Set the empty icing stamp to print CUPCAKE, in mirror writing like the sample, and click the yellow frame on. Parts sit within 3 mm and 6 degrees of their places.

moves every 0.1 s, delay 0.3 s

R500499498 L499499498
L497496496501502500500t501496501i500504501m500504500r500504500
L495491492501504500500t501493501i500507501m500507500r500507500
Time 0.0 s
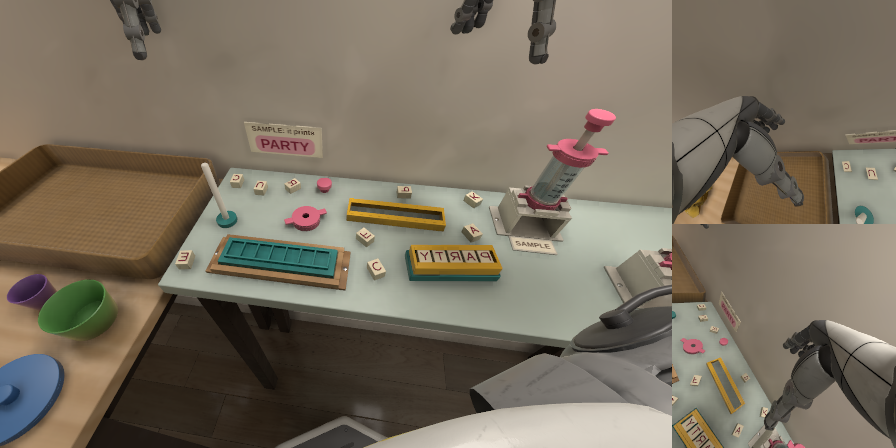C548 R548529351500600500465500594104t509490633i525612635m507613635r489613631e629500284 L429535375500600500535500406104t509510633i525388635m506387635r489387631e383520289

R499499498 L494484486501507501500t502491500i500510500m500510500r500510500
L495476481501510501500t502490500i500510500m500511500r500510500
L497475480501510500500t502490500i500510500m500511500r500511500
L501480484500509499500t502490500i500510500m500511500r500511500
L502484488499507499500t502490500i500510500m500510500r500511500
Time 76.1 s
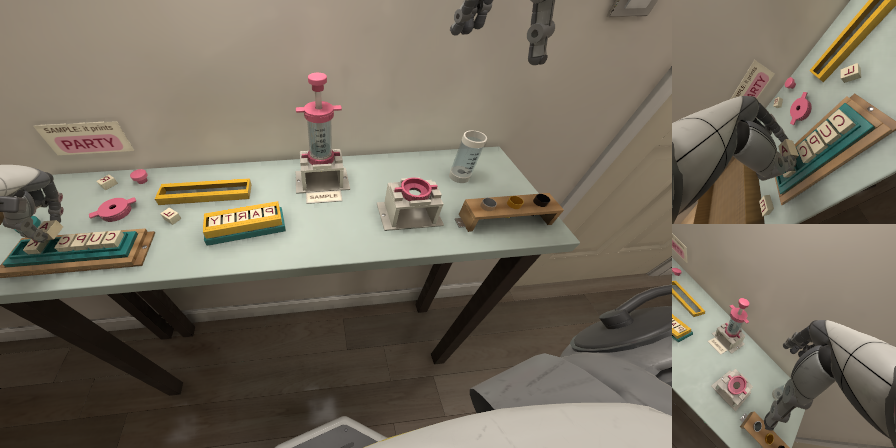C548 R548529352500600500465500594104t509490633i525612635m507613635r489613631e629500285 L377594332473596495510498401012t516468634i517428635m507451568r489454560e349528232

Lt501476492
Lt501476492
L500499499501500500500t501476492
L501499500t502476492
Lt502476492
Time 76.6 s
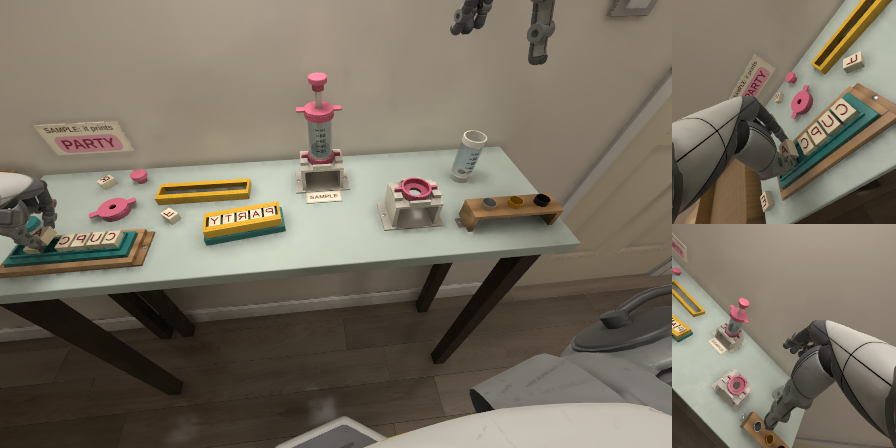C548 R548529352500600500465500594104t509490633i525612635m507613635r489613631e629500284 L374596330471596496510499401012t516468634i517428635m507451568r489454560e348529230

Lt502476492
Lt502476492
Lt502476492
L500500499t502476492
L500506499500500501500t502476492
L500512499500499502500t502476492
L500512499t502476492
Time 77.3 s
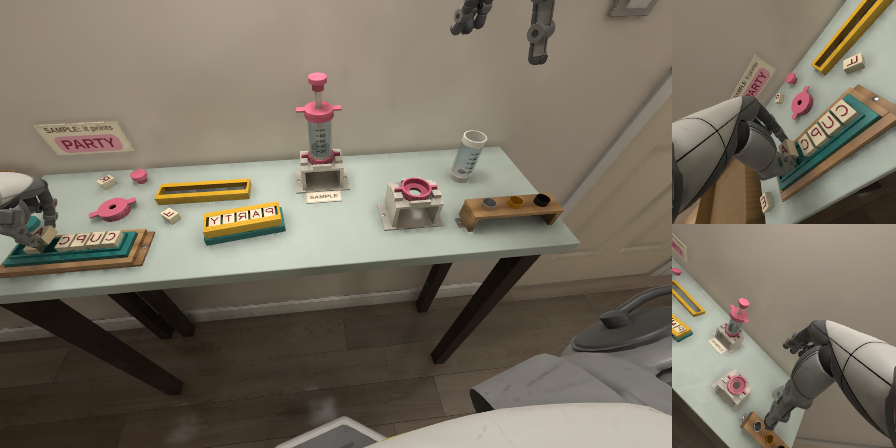C548 R548529352500600500465500594104t509490633i525612635m507613635r489613631e629500285 L374596330471596497510500401012t516468634i517428635m507451568r489454560e348529230

L500509498t502476492
L500506498t502476492
L501505499t502475492
Lt502475492
L500501499t502475492
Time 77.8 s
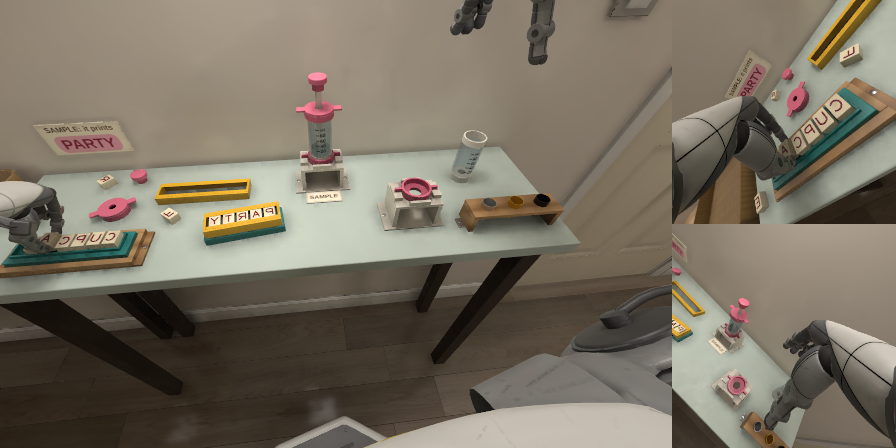C548 R548529352500600500465500594104t509490633i525612635m507613635r489613631e629500284 L374601330469595497511500401012t515468634i517428635m507451568r489454560e348531231

Lt502475492i503524492
Lt502475491
Lt501481494i502518494
Lt501494499i501506499
Lt500501500i501500500
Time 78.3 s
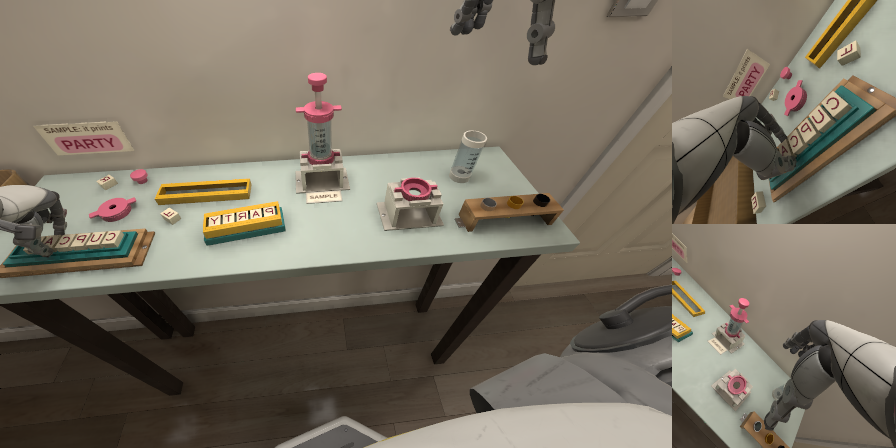C548 R548529352500600500465500594104t509490633i525612635m507613635r489613631e629500285 L374602330469595497511500401012t515468634i517428635m507451568r489454560e348532232

Li501499500
Li500499500
Lt500500499i500499500
Lt500502500i500497500
Lt499506500i500494500m500501504r500501503
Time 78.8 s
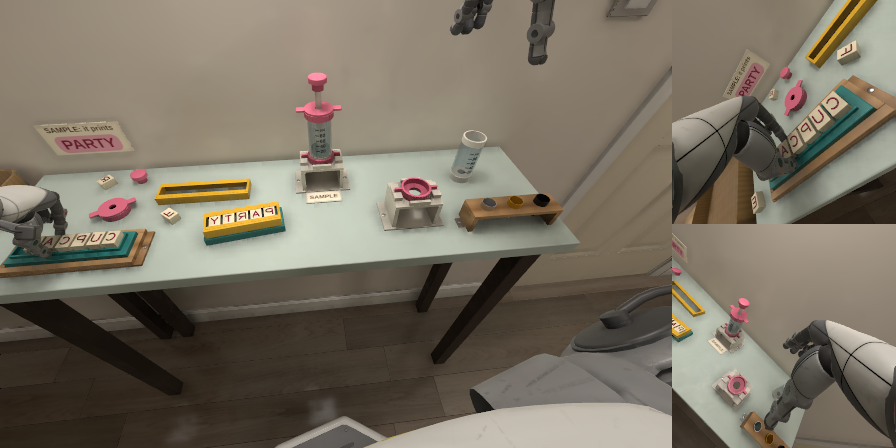C548 R548529352500600500465500594104t509490633i525612635m507613635r489613631e629500285 L374602330469595497511500401015t515471634i518427635m507451568r489454560e348532232

Lt499506500i499493500m500501506r500501506
Lt500504500i499494500m500500506r500501506
Lt500501500i499499500m500500507r500501506
Li500502500m500500506r500501505
Li500503500m500501505r500501504
Lm500500502
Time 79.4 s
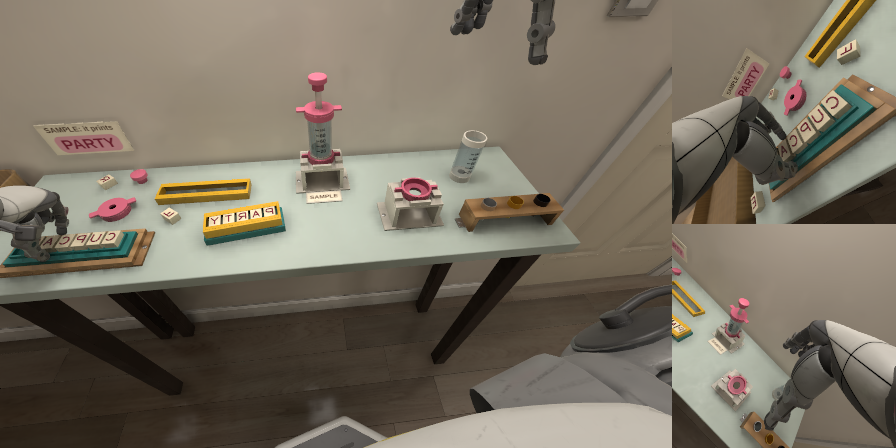C548 R548529352500600500465500594104t509490633i525612635m507613635r489613631e629500284 L374602330469595497511500401025t514477634i517419635m507452574r489455567e348532232

Lm500500501
L500497499t500502500i500498500
L500489499
L498481499
L483480496502497497500e501488485
L467484492503494494500e500488473
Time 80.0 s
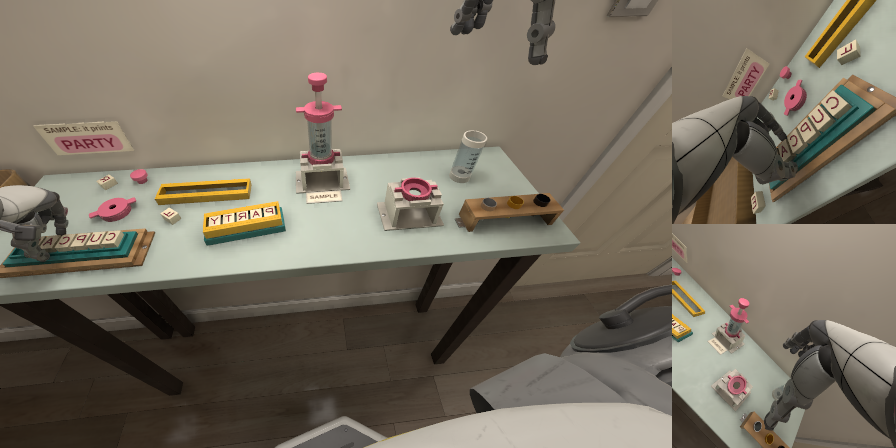C548 R548529352500600500465500594104t509490633i525612635m507613635r489613631e629500284 L374602330469595497511500401024t514477634i517421635m507453580r489456571e348532232

L457490488504492491500
L454494487504492489500
L453500487503493489500
L456505488502495489500
L464506490502497491500
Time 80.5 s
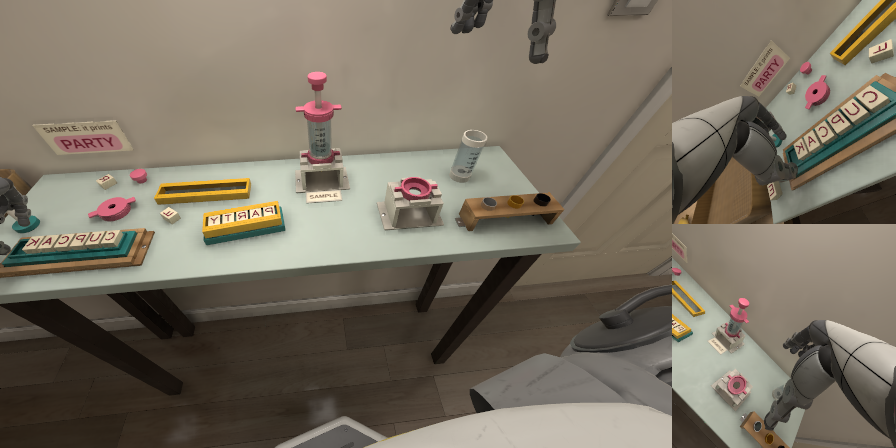C548 R548528352500600500465500594104t509490633i525612635m507613635r489613631e629500284 L363594328477597498519503402026t514478634i517419635m507453580r489456571e348527221

L473505491501498494500
L478505492500498495500
L481505493500498495500
L488503495500499497500
hold
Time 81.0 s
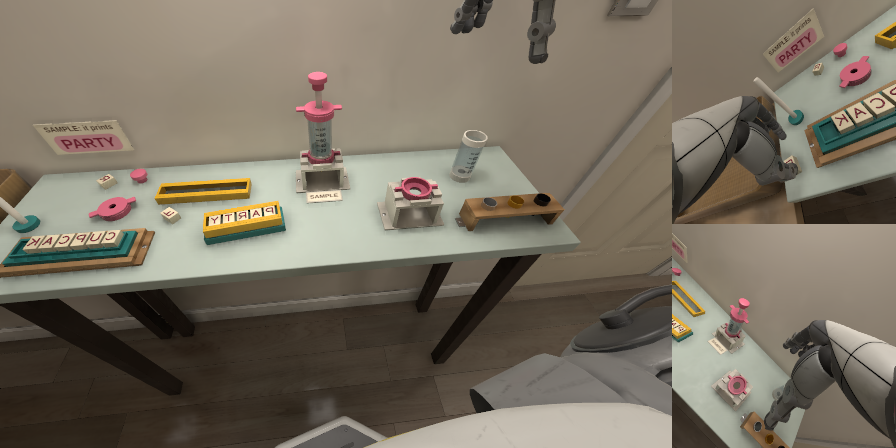C548 R548528352500600500465500594104t509490633i525612635m507613635r489613631e630500285 L343596323495600500527502404026t514479634i517419635m507453580r489456571e349526211

hold
hold
hold
hold
L501500499
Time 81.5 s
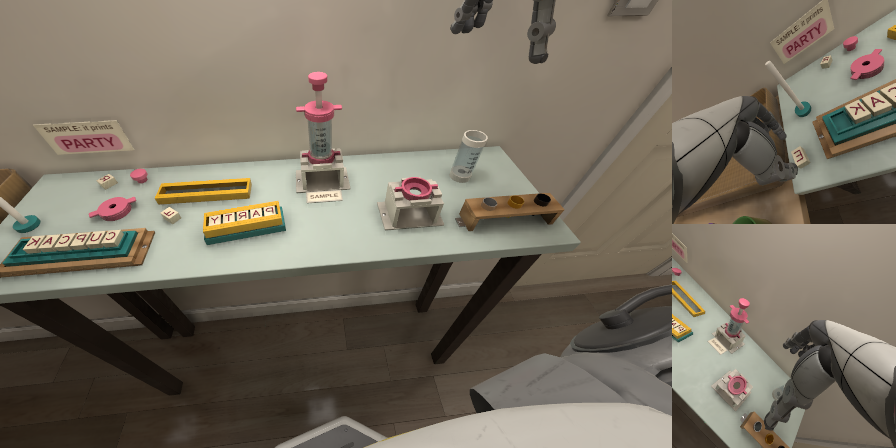C548 R548528352500600500465500594104t509490633i525612635m507613635r489613631e630500285 L337598321500600500528500404026t514479634i517419635m507453580r489456571e349526210

hold
hold
hold
L501508499
L502516499
L501519499
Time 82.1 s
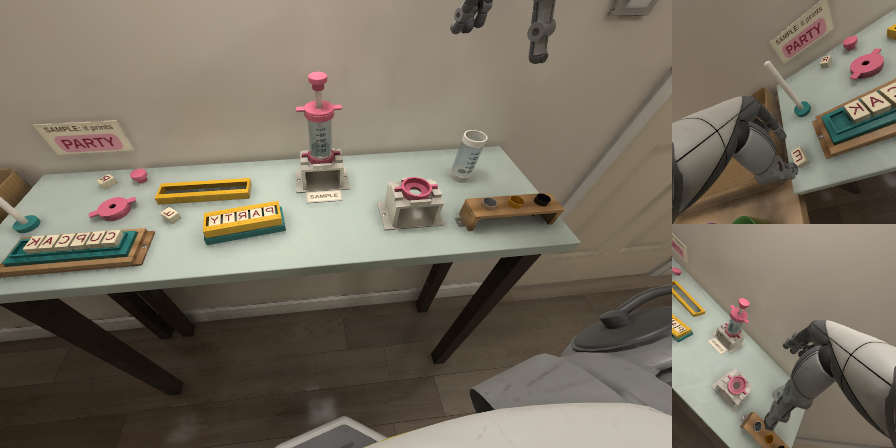C548 R548528352500600500465500594104t509490633i525612635m507613635r489613631e629500285 L338598321500600500529500404026t514479634i517419635m507453580r489456571e349526210

L501516500
L501512499
L501507499
hold
hold
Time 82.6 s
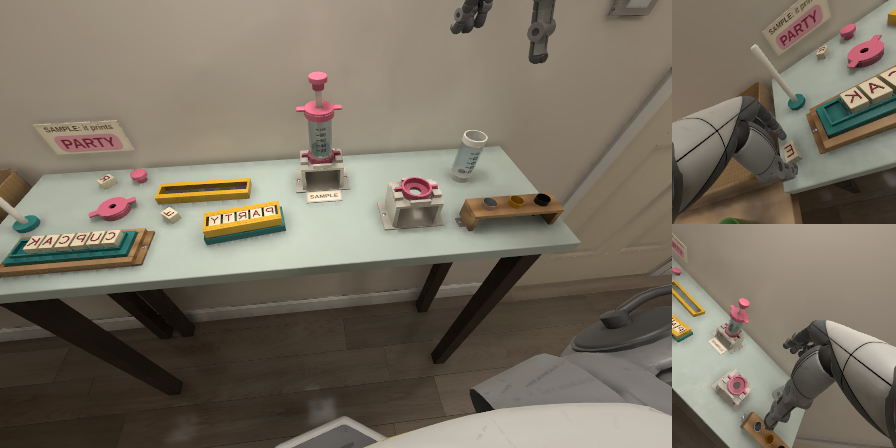C548 R548528352500600500465500594104t509490633i525612635m507613635r489613631e630500284 L338606321500600500529500404026t514479634i517419635m507453580r489456571e348529211

Lt500498500i499501500
Lt501495500i500504500
Lt502492500i500508500
Lt501496500i500510500
Lt501497500i500504500
Lt501497500i500504500
Lt500496499i500504499
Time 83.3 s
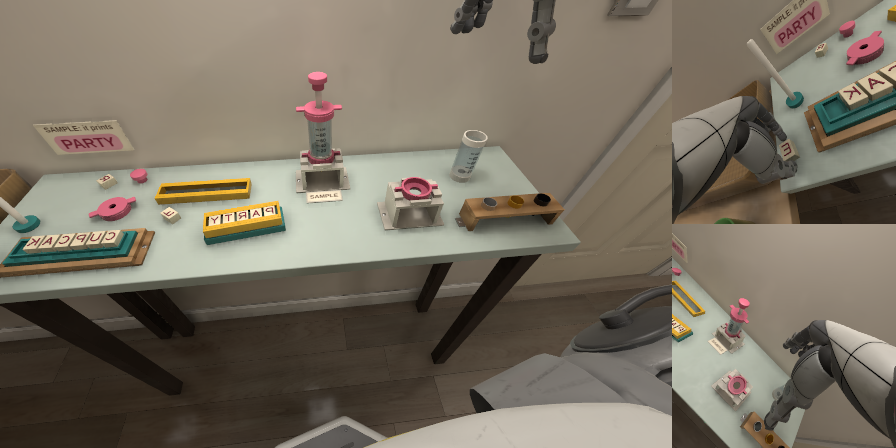C548 R548528352500600500465500594104t509490633i525612635m507613635r489613631e629500284 L338607321500600500529500404020t515474634i516423635m507453580r489456571e348530211

Lt501487497i502514496m500500497r500500497
Lt502478493i504523492
Lt502476492i504524491m500500496r500500497
Lt502476492m500500497r500500497
L501494499t502476493m500500497r500500497e501495502
L501487499t502477493m500500497r500500497
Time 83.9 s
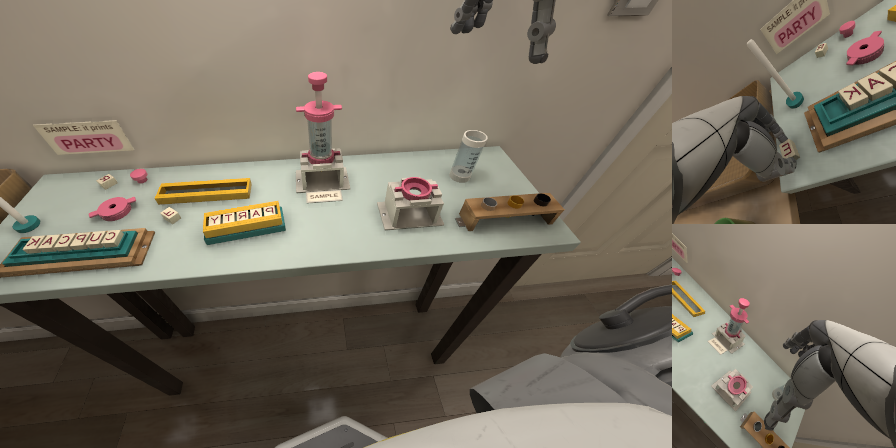C548 R548528352500600500465500594104t509490633i525612635m507613635r489613631e629500284 L338607321500600500529500404013t515470634i517430635m507453578r489456569e348530211

L501481499t502476492m500500497r500499497
L501481499t502476492m500500497r500499497
L500487500t502476492m500500497r500499497
Lt502476492m500500497
Lt502476492m500499497r500499498
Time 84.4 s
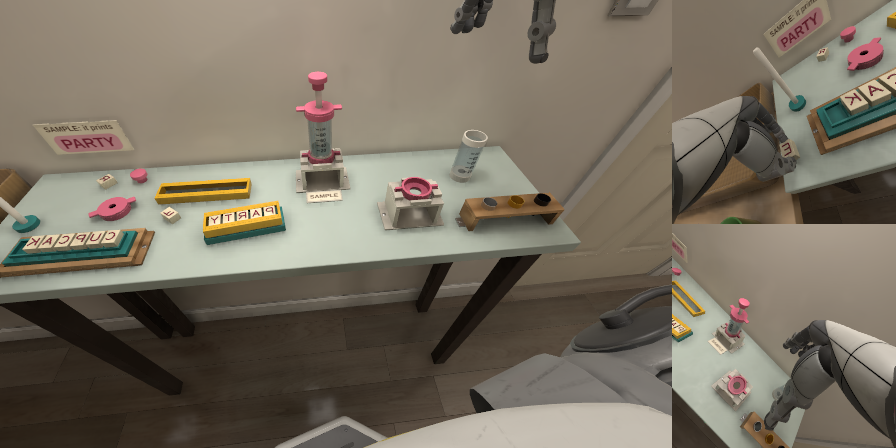C548 R548528352500600500465500594104t509490633i525612635m507613635r489613631e629500284 L338603321500600500528500404012t515470634i517430635m507453573r489456564e349527211

L501499499t502476492
L502498499t503476492r500499499
L509495502500502500500t503476492
L518491506500504500500t503476492
L530487511500507500500t503476492
